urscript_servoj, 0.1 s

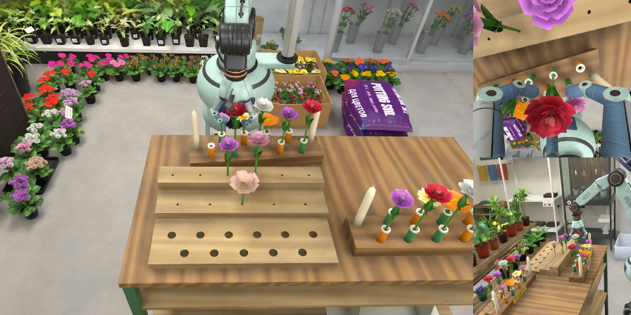R joints 4 14 110 3 52 127, 431 -19 190, -3 3 -100, -67 -74 -1, 45, tips 0 -30 133, 27 16 133, -26 15 134. Torso joints 305. Base. Camera 1262 -60 820, -73 4 -69, 3 100 3
servoj([0.0623, 0.2462, 1.9187, 0.0465, 0.9054, 2.2159])
rq_move(174)
set_thumb([0.000, -0.030, 0.133])
set_index([0.027, 0.016, 0.133])
set_middle([-0.026, 0.015, 0.134])
set_torso([0.305])
set_base([0.000, 0.000, 0.0000])

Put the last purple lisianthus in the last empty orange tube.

servoj([0.0624, 0.2359, 1.9107, 0.0458, 0.9235, 2.2169])
rq_move(151)
set_thumb([0.000, -0.036, 0.138])
set_index([0.033, 0.019, 0.139])
set_middle([-0.032, 0.018, 0.139])
set_base([0.000, 0.000, -0.0001])
